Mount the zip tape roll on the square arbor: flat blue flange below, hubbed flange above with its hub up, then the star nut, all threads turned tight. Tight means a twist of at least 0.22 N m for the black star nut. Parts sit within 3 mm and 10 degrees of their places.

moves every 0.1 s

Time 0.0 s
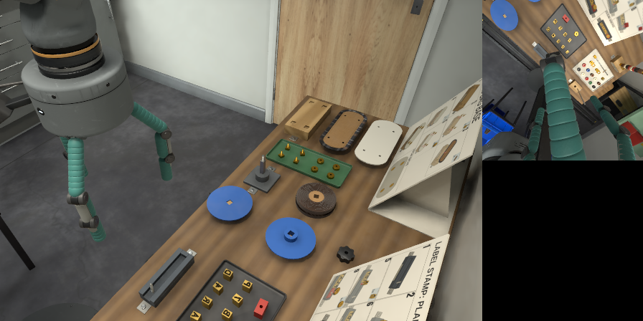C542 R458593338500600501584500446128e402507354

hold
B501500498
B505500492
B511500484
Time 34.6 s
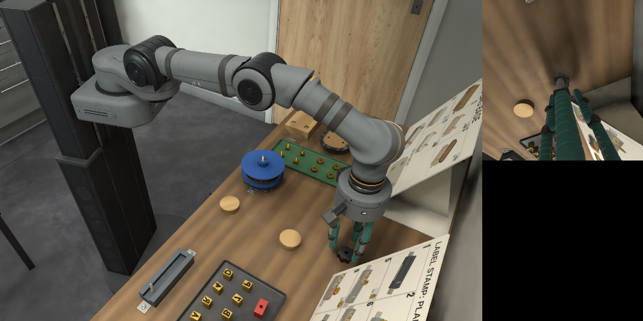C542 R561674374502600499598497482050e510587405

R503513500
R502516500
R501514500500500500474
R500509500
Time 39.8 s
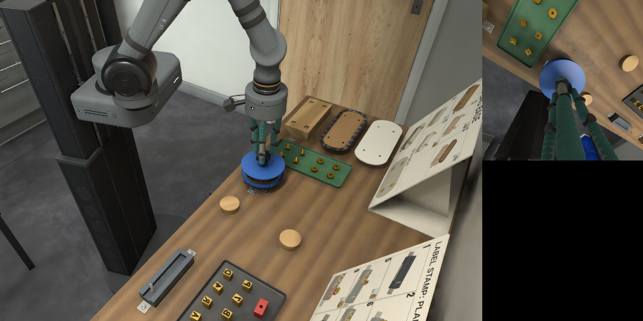C542 R515660438500600500568500427035e480538437

R500501500500551499500
R500501500500551500500
R500501500500551500500
R500501500500551499500e499500500
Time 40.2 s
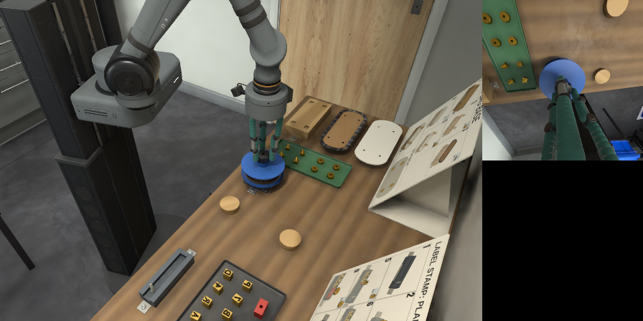C542 R515660438500600500497500400035e480538437

R500501500500551500500
R500501500500551500500
R500501500500551499500
R499501500500551500500
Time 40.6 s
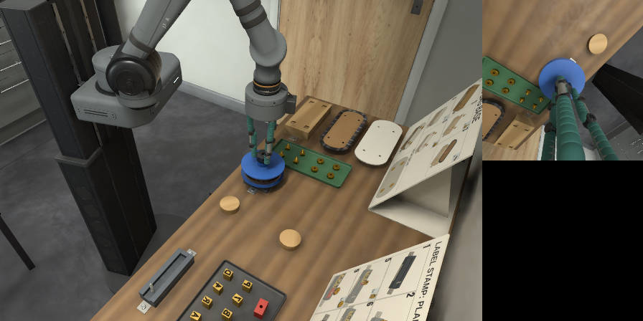C542 R515660437500600500428500431035e480537437

R499501500499551500500e499501501
R499501501499551500500
R499501501500551500500
R499501501500551500500
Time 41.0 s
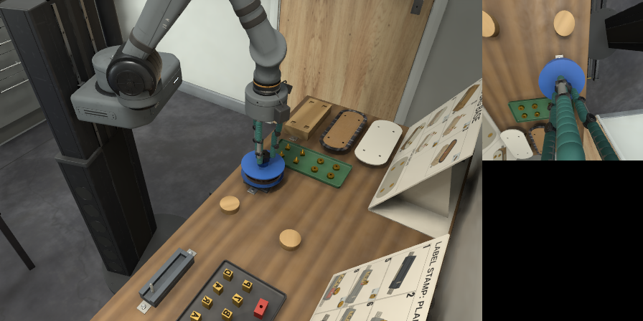C542 R515660437500600500400500501035e480537437

R499501501500551500500
R500501501500551500500
R500501501499552500500
R500501501500551500500
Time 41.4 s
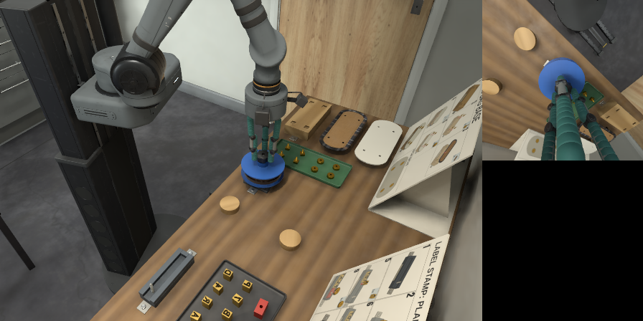C542 R515660437500600500430500571035e481537437

R500501501500548500510
R500501501499534500500
hold
R500500500500483500500
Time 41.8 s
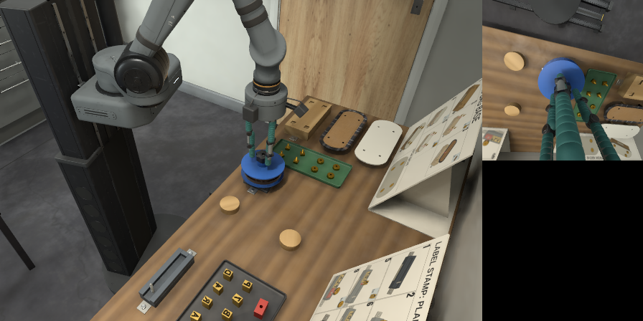C542 R515660438500600500460500591045e482536438

R500499500500457500500
R500499500500447500500
R500500500500445500500e496503497
R500501500500445501500
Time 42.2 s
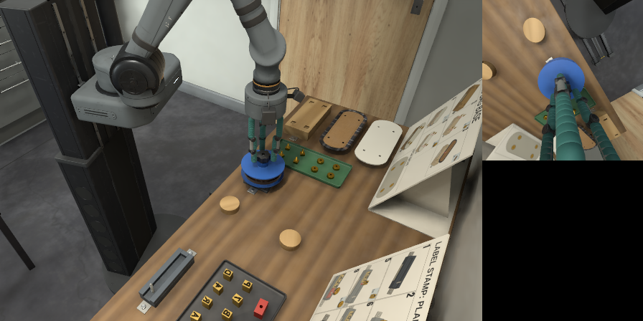C542 R515660438500600500406500535045e481537438

R500500499500445501500
R500500500500445500500
R500500501501445500500
R500500500501445500500
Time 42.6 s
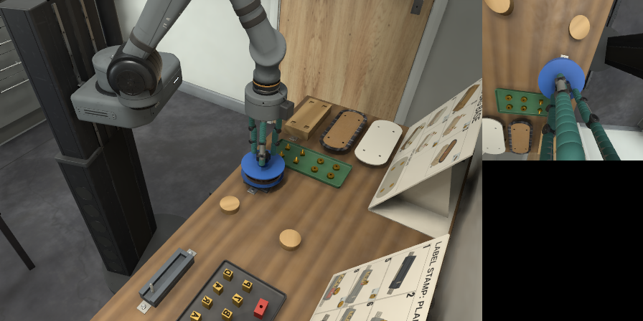C542 R514660438500600500411500454045e481537437

R500500499500446500500
R500500499500445500500
R500500500500445501500
R500500500500446501500
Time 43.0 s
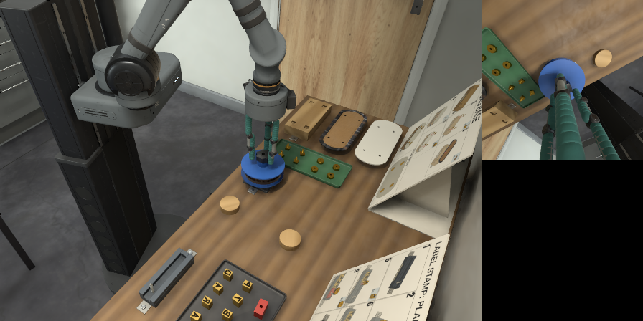C542 R515660438500600500474500403045e480538437

R500500500500445500500
R500500500500445500500
R500500500500445500500
R500500500500445500500
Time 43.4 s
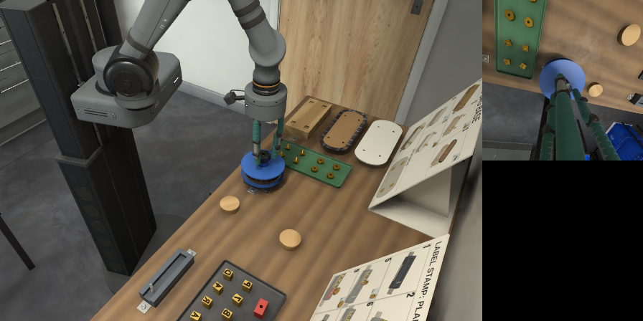C542 R515660438501600500555500416045e480538437

R500500500500445501500
R500500500500445501500
R501500500500445500500
R500500500500445500500
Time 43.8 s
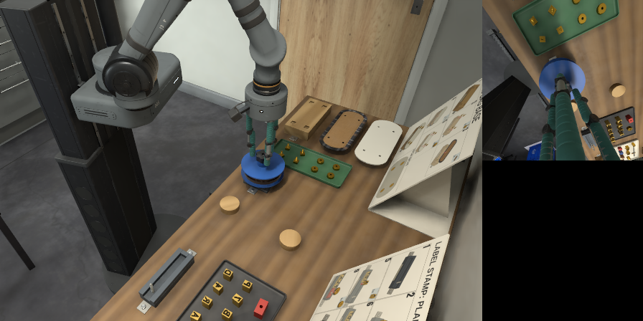C542 R515660438500600500599500485045e480538437

R500500500500445500500
R500500500500445500500
R500500500500449500479
R500500500500465500500
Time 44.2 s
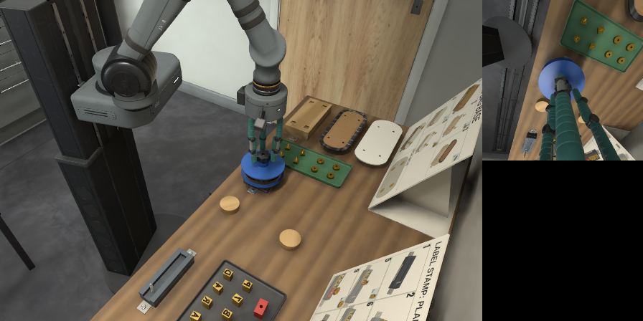C542 R515660438500600500581499558043e479538436

hold
R500500500499516500500e498502500
R500500500499542500500
R500500500500554500500
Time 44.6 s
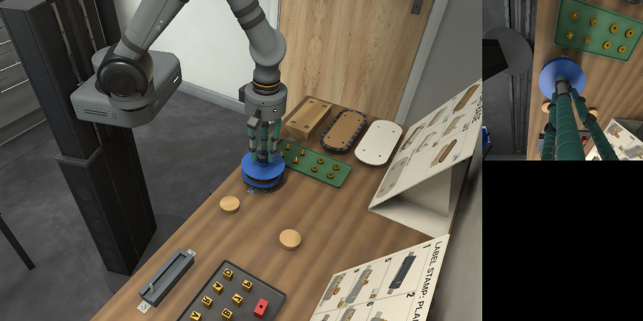C542 R514660438500600499596500528035e479539436

R500500500501555500500
R500500500500556499500
R500500500500555499500
R501500500500555499500
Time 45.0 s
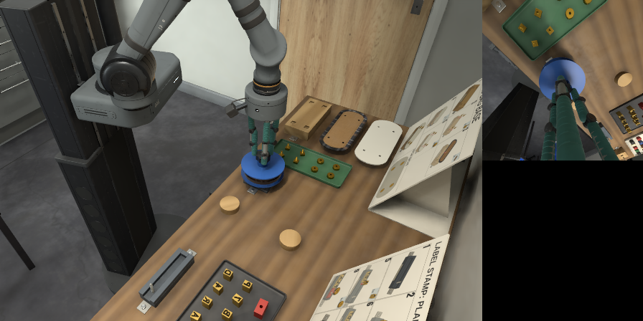C542 R514660438500600500585500447035e479538437

R501500500500555499500
R500500500500555499500
R500500500500555499500
R500500500500555499500
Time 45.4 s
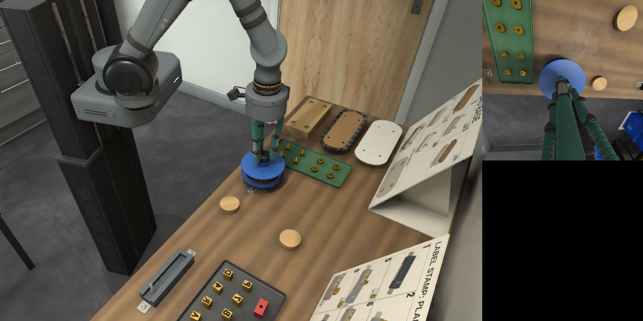C542 R515660438500600500517500401035e480538437

R500500500499555499500
R500500500499555499500e498500501
R500500500499554499500
R500500500499555499500
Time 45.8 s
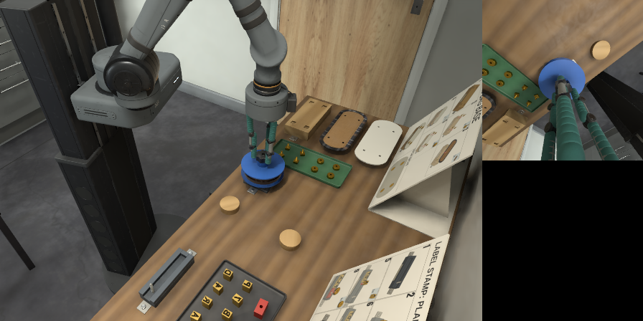C542 R515660438500600500438500421035e480538437

R500500500499555499500
R500500500499555499500
R500500500499555500500
R500500500499555500500
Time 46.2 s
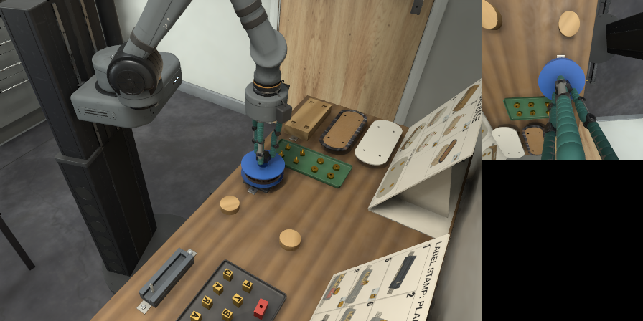C542 R515660437500600501400500493035e481537437

R499500500499555500500
R499500501499555500500e499500501
R499500501499555500500
R499500501499554500500
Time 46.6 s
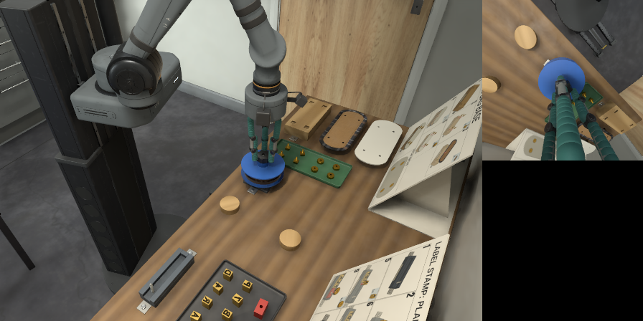C542 R515660437500600501428500569035e481537437

R499500501499552500510
R499500501499536500500
R499500501499517501500
R500500500500507500500
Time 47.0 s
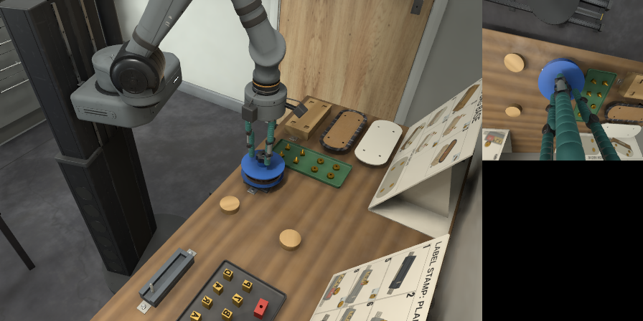C542 R514660438500600500466500594045e482537438

R501501499500502500500
hold
hold
R500499500500476500500
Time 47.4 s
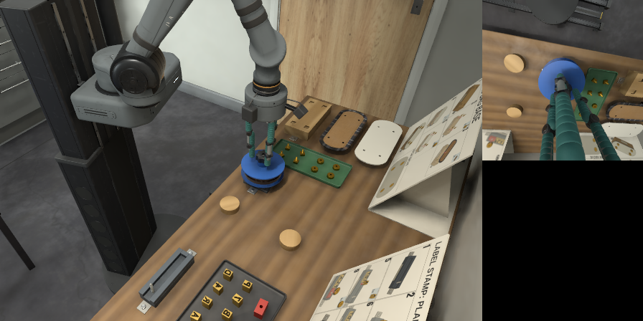C542 R514661438500600500462500593045e482537438

R500500500500453500500
R500500500500445500500
R500500500500445500500
R500500500500445500500
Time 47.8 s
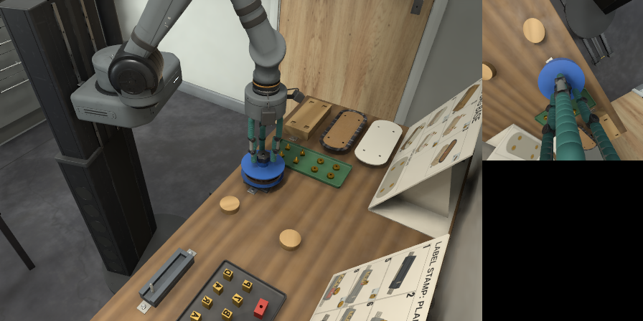C542 R514660438500600500406500535045e481537438

R500500500500445500500
R500500500500446501500
R500500500500445501500
R500500500500445500500
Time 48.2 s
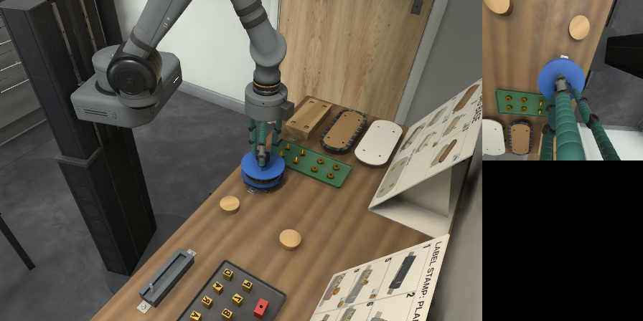C542 R515661438500600500411500454045e481537437

R500500500500445500500
R500500500500446500500
R501500500500445501500e496503498
R501500500500445501500
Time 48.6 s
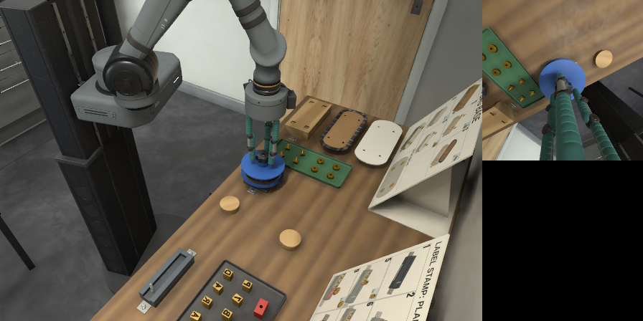C542 R515661438500600499475499403045e480538437

R499500499501446501500
R499500500501445500500
R500500500500445500500
R500500500500445500500
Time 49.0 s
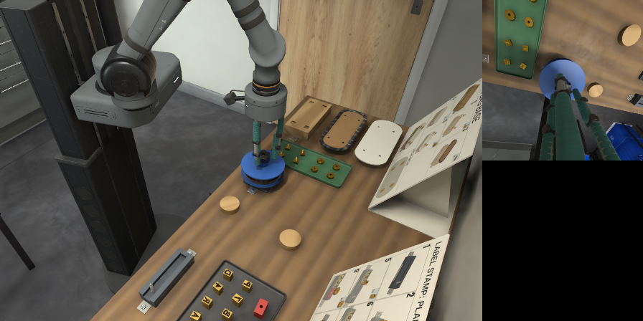C542 R515660438501600500555500416045e479538436

R500500500500445501500
R500500500500445501500
R500500500500445500500
R500500500500445500500
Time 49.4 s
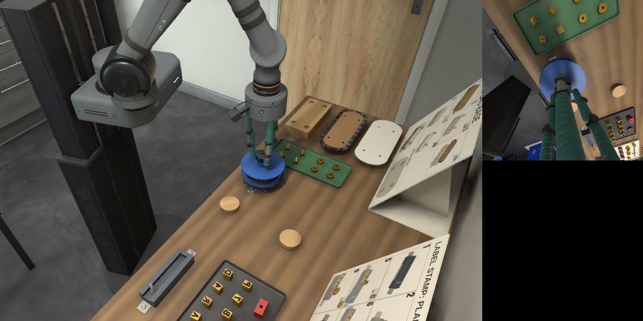C542 R514661438500600500599500485045e479539436

R500500500500445500500
R501500500500445500500
R501500500500446500500
R500500500500445500500
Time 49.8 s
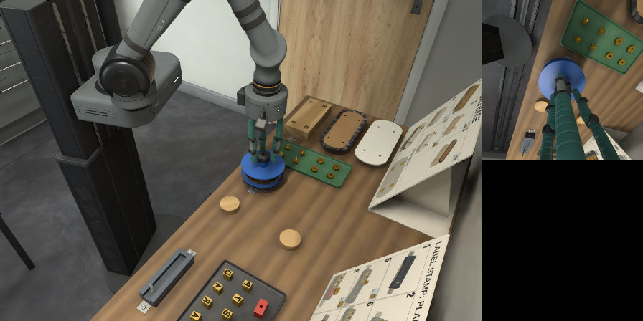C542 R515661438500600500578500563045e479539436

R500500500500448500479
R500500500500464500500
hold
R500500500500517500500
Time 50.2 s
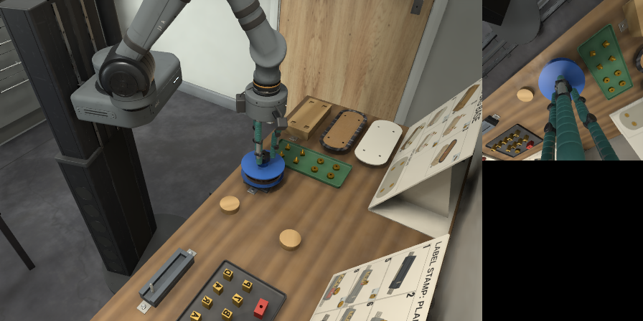C542 R515661438500600500548500588036e479539436

R500500500500542500500
R500500500500554500500e497501499
R500500500500555500500
R500500500500555500500
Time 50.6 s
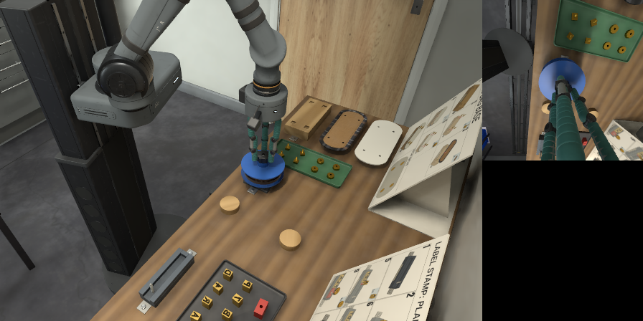C542 R515661438500600500596500527035e479539436

R500500500499555500500
R500500500499555500500
R500500500500555500500
R500500500500555500500
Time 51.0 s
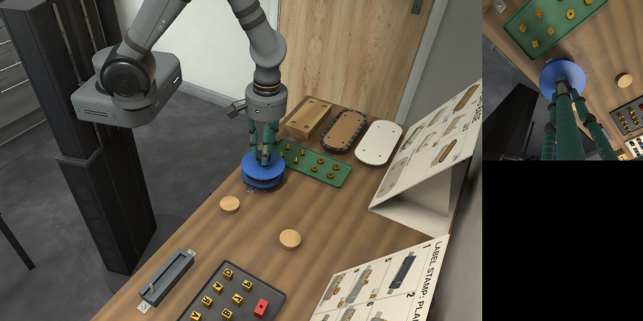C542 R515661438500600500585500447035e480539436

R500500500500555500500
R500500500500556500500
R500500500500555500500
R499500500500555500500
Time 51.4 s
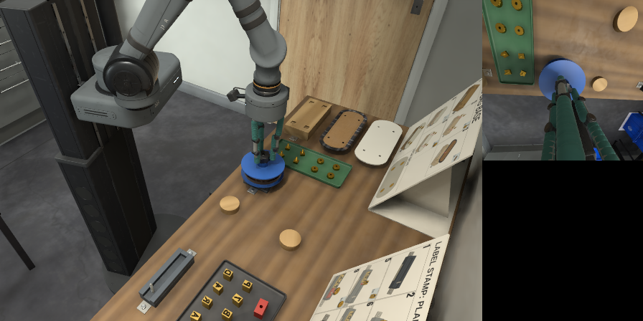C542 R515661437500600500517500401035e480538437

R500500501500555500500e499501500
R500500501500555500500
R500500501499555500500
R500500501500555500500
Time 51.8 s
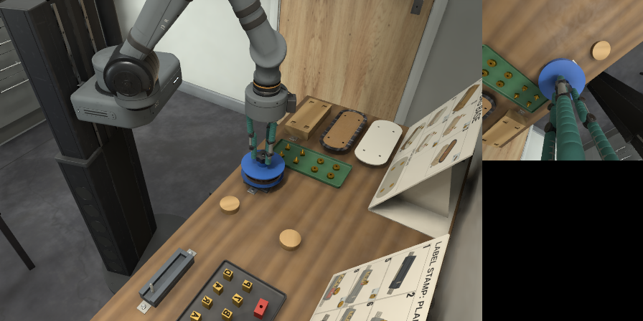C542 R515661437500600500447500415035e480538437

R500500501500555500500
R500500501500555500500
R500500501500555500500
R500500501500555500500
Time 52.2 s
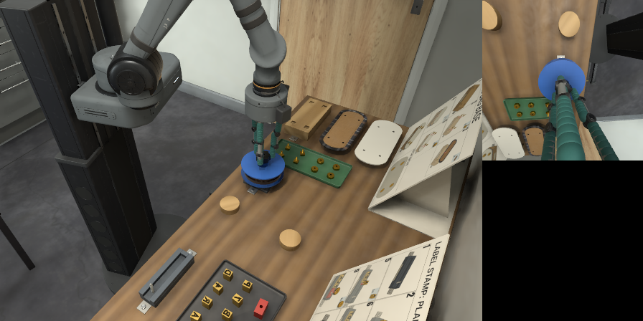C542 R515661437500600500400500493035e481538437

R500500501500555500500e499499500
R500500501499555500500
R500500501499555500500
R500500501500554500500
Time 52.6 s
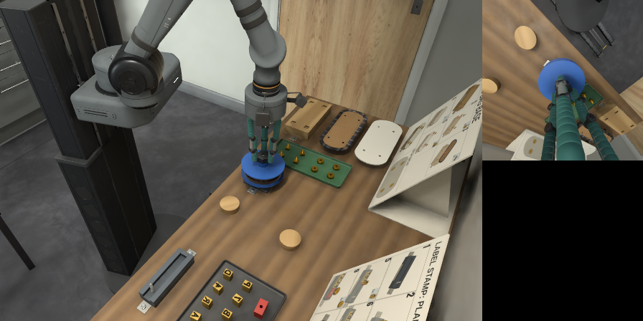C542 R514661437500600500428500569035e482537437

R500500501500551500510
R500500501499536500500
R500500501499518500500
R500500500500507500500
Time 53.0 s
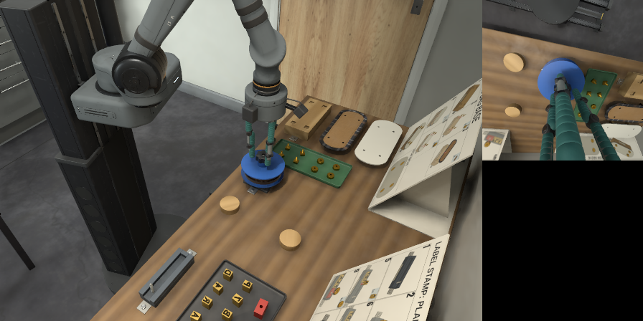C542 R515661438500600500466500594045e482537438

hold
R500500499
hold
R500500500500496500500
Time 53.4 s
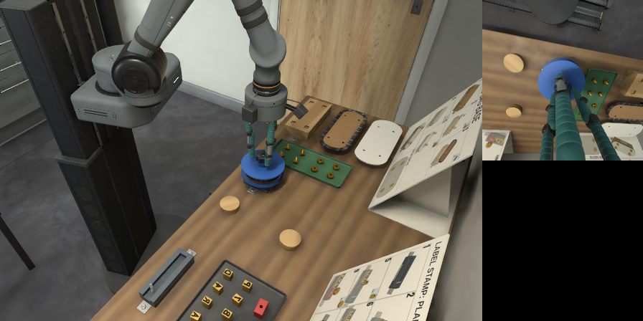C542 R515661438500600500466500594045e482537438

R500500500500477500500
R500500500500456500500
R500500500500447500500
R500500500500445500500
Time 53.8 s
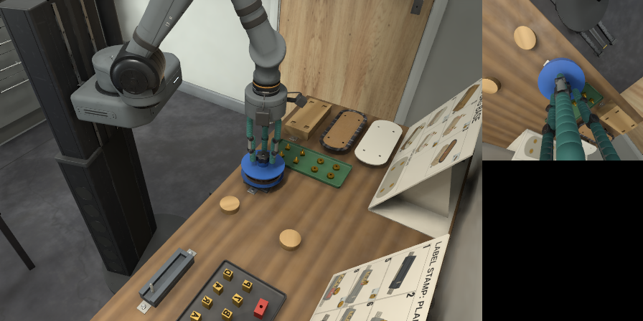C542 R515661438500600500416500554045e482537438

R500500500500445500500
R500500500500445500500
R500500500500445500500e496503498
R500500500500445500500
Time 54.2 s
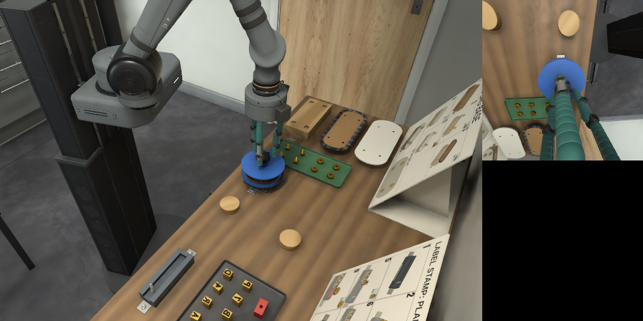C542 R515661438500600500404500473045e481538437

R500500499500445501500
R501499500500445501500
R501500500500445500500
R500500500500446500500
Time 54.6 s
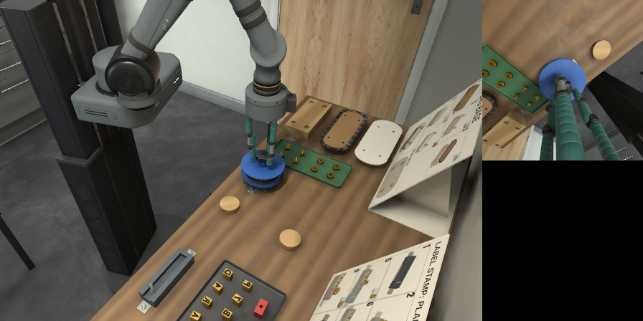C542 R515661438500600500446500416045e480538437

R499500500500445500500
R500500500500445501500
R500500500500445501500
R500500500500446500500
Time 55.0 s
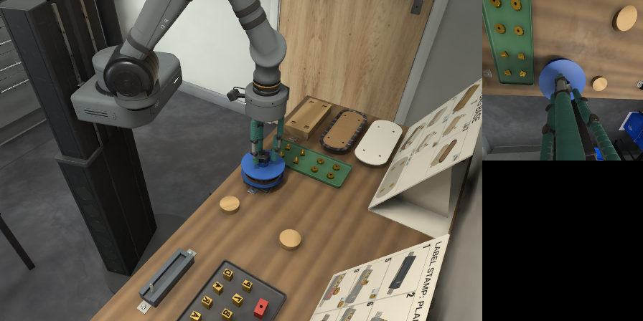C542 R515661438500600500536500407045e480538437

R500500500500446500500
R500500500500445501500
R500500500500445501500
R500500500500445500500
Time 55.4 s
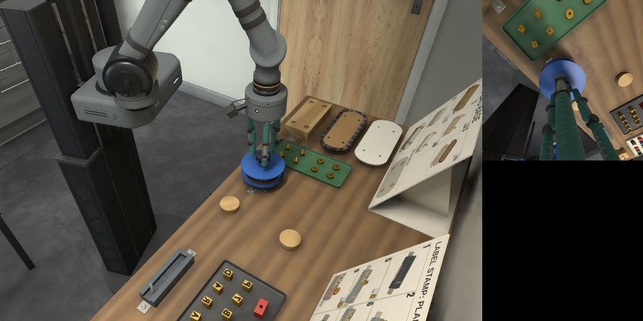C542 R515661438500600500593500464045e480538437

R500500500500445500500
R500500500500445501500
R500500500500445501500
R500500500500445500500
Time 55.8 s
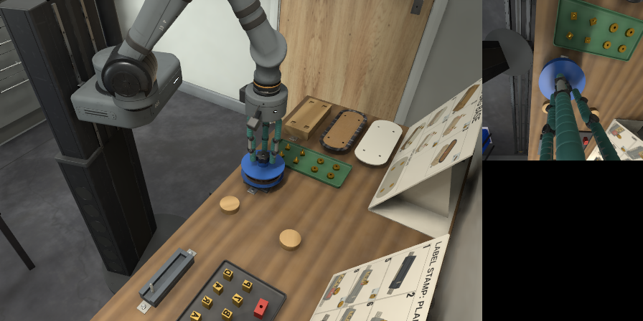C542 R515661438500600500589500545045e480539437

R500500500500445500500
R500500500500448500479
R500500500500465500500
hold
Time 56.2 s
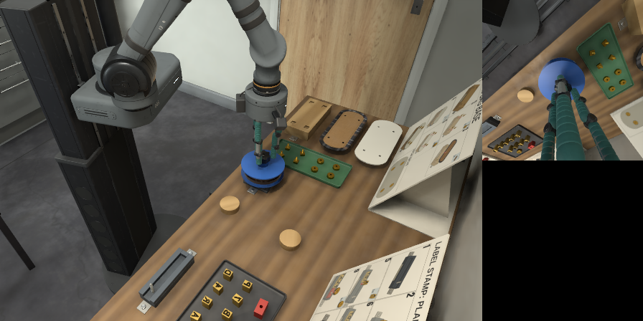C542 R515661438500600500545500589036e479539436

R500500499500517500500
R500500500500542500500e499502499
R500500500500553500500
R500500500500555500500
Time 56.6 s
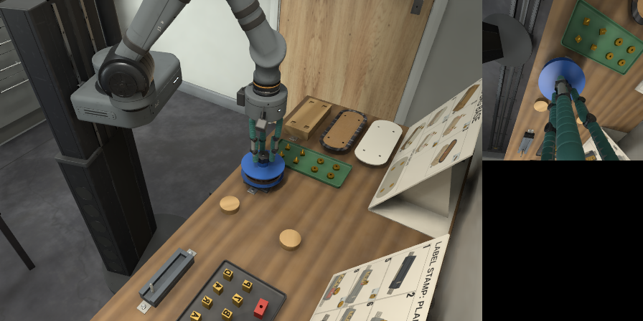C542 R515661438500600500588500547035e479539436

R500500500500555500500
R500500500500555500500
R500500500500555500500
R500500501500555500500
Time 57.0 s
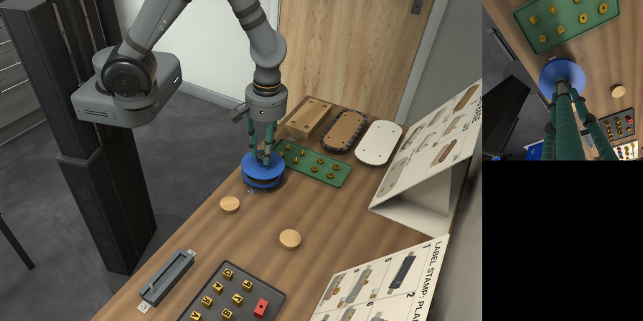C542 R515661437500600500594500466034e480539436

R500500501500555500500
R500500501500555499500e498501500
R500500501500555499500
R500500501500555500500
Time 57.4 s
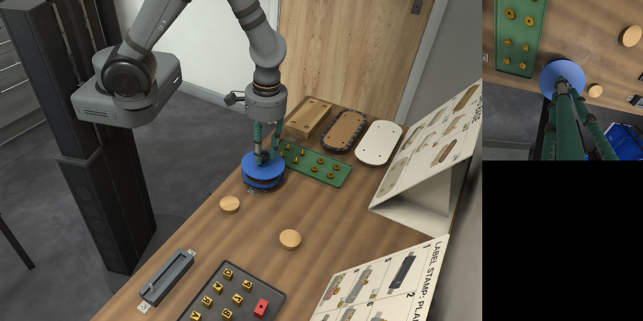C542 R515661437500600500537500407034e480539436

R500500501500555500500
R500500501500555500500
R500500501500556500500
R500500501500555500500
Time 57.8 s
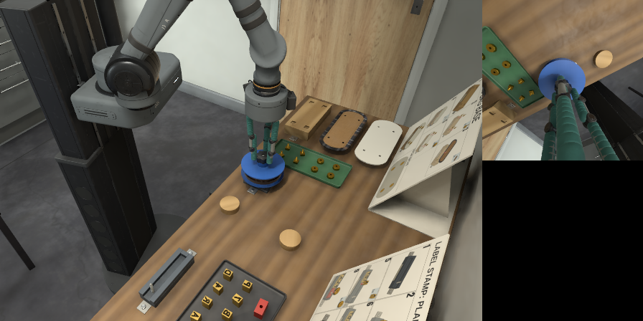C542 R515661437500600500456500410034e481538437

R500500501500555500500
R500500500499555500500e499501500
R500500500499555500500
R500500500500555499500
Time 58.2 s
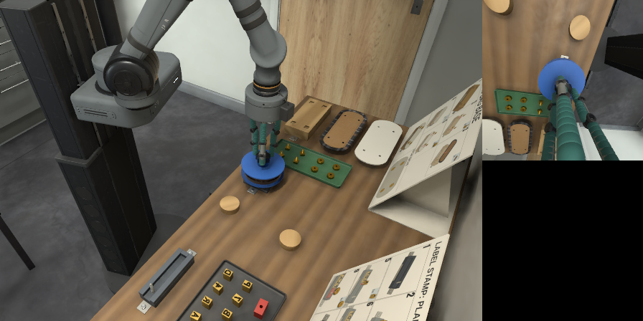C542 R515661438500600500404500473034e481538437

R500500500500554499500
R500500500500555500500
R500500500500555500500
R500500500499555500500
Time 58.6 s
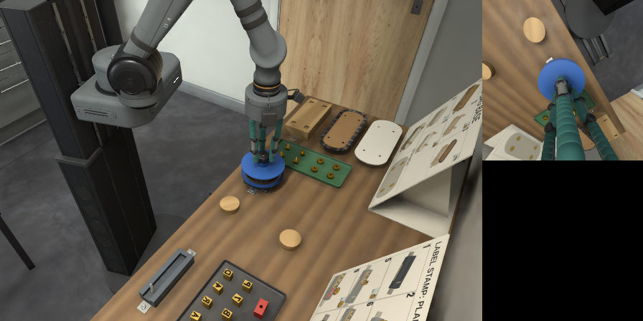C542 R515661438500600500415500553034e482538437

R500500501499555500500
R500500501499552500511
R500500500499535500500
R500500500499518500500
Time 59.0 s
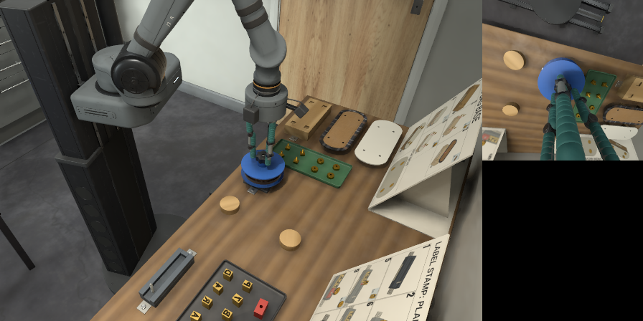C542 R515661438500600500463500593044e482537438

hold
R499501500500501500500
hold
R500500500
hold
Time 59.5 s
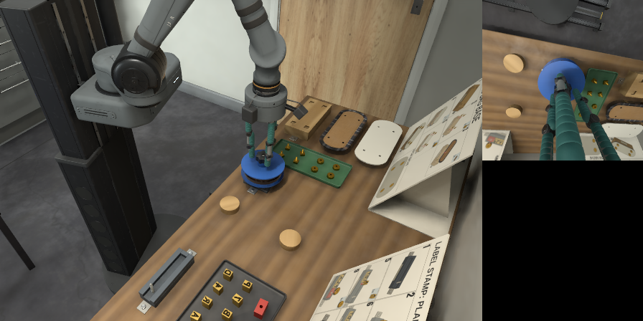C542 R515661438500600500466500594046e483537438

hold
hold
R500500500500477500500
R500500500500454500500
R500500500500446500500
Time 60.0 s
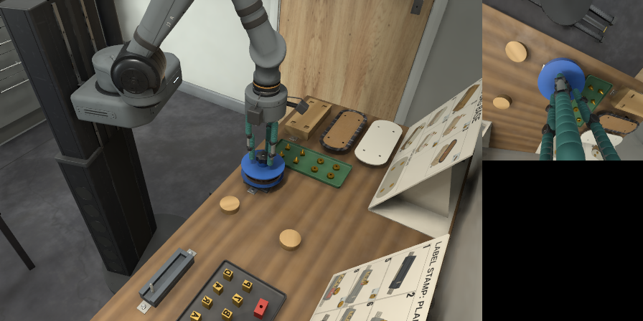C542 R515661438500600500437500577046e482537438

R500500500500445500500
R500500500500445500500e496503498
R500500500500445500500
R500499500500445500500
